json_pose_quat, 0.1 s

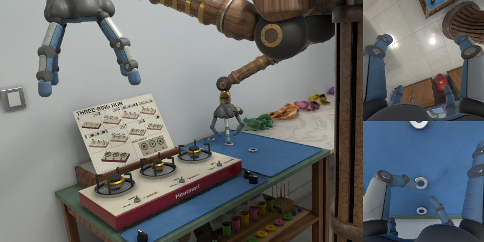R 627 -587 64, -1 0 -100, 91 42 0, 52, tips 0 -36 166, 145 0 159, 0 36 166, -146 0 157. L 359 623 581, 0 0 -100, 0 -100 0, 195, tips 0 110 179, 110 0 179, 0 -110 179, -110 0 179. Base. Camera -171 1145 661, 51 -82 -25, -86 -51 -10
{"right": {"position": [0.627, -0.587, 0.064], "rotation": [0.003, -0.537, -0.844, 0.001], "gripper": 0.052, "thumb": [0.000, -0.036, 0.166], "index": [0.145, 0.000, 0.159], "middle": [0.000, 0.036, 0.166], "ring": [-0.146, 0.000, 0.157]}, "left": {"position": [0.359, 0.623, 0.581], "rotation": [0.000, 1.000, -0.001, 0.000], "gripper": 0.195, "thumb": [0.000, 0.110, 0.179], "index": [0.110, 0.000, 0.179], "middle": [0.000, -0.110, 0.179], "ring": [-0.110, 0.000, 0.179]}, "base": [0.000, 0.000, 0.000]}

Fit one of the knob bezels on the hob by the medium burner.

{"right": {"position": [0.628, -0.596, 0.056], "rotation": [0.000, -0.537, -0.843, 0.002], "gripper": 0.053, "thumb": [0.000, -0.036, 0.167], "index": [0.147, 0.000, 0.157]}, "left": {"position": [0.359, 0.624, 0.581]}}
